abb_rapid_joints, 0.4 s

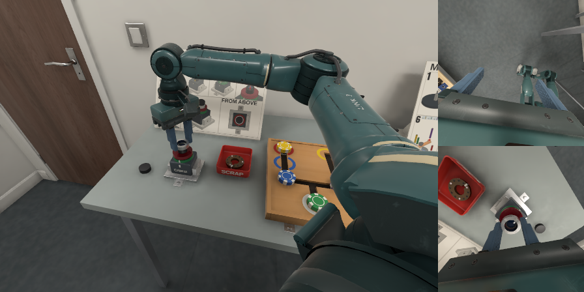R joints 98 45 -91 93 96 -94 -141, 494 -227 958, -1 0 -100, -15 99 0, 39. L joints -7 117 23 111 120 -94 29, 356 374 1073, 0 0 -100, 0 -100 0, 110. Torso joints 334. Base. Head -37 38. Camera 98 -52 1275, 62 -48 -62, -61 -79 0
T_ROB_R: MoveAbsJ [98.2,45.3,-91.4,92.9,96.3,-94.4,-140.9], vmax, fine, tool0;
T_ROB_R: g_MoveTo 38.9;
T_ROB_L: MoveAbsJ [-6.7,116.6,22.8,110.9,120.0,-93.5,28.9], vmax, fine, tool0;
T_ROB_L: g_MoveTo 110.0;
Set_torso [334.3];
Set_base [0.0,0.0,0.0];
Set_head [-37.5,38.1];

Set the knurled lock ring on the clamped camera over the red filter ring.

T_ROB_R: MoveAbsJ [96.9,45.4,-91.1,93.2,95.2,-93.8,-150.3], vmax, fine, tool0;
T_ROB_R: g_MoveTo 26.4;
Set_base [0.1,0.0,0.0];
Set_head [-37.3,38.1];
